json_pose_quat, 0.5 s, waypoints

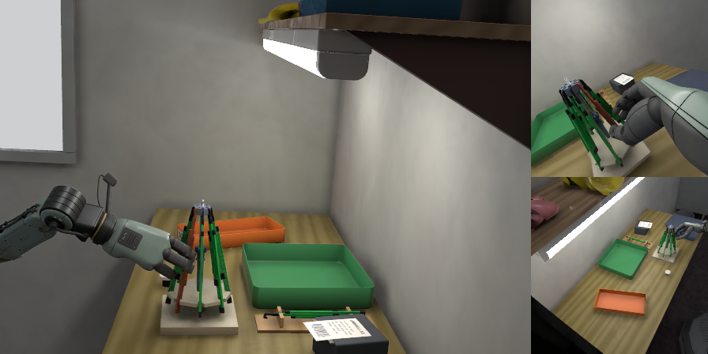R 537 375 159, -27 75 -60, 94 33 0, 22, tips 20 36 148, 31 77 150, 8 76 149, -13 49 80. Base. Camera 1639 -184 634, -80 56 -23, 56 83 6
{"arm": {"position": [0.537, 0.375, 0.159], "rotation": [0.365, -0.519, -0.728, -0.257], "gripper": 0.022, "thumb": [0.020, 0.036, 0.148], "index": [0.031, 0.077, 0.150], "middle": [0.008, 0.076, 0.149], "ring": [-0.013, 0.049, 0.080]}, "base": [0.000, 0.000, 0.000]}

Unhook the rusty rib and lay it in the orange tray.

{"arm": {"position": [0.532, 0.391, 0.155], "rotation": [0.364, -0.523, -0.726, -0.259], "gripper": 0.012, "thumb": [0.019, 0.041, 0.148], "index": [0.031, 0.071, 0.150], "middle": [0.008, 0.072, 0.149], "ring": [-0.013, 0.049, 0.079]}}
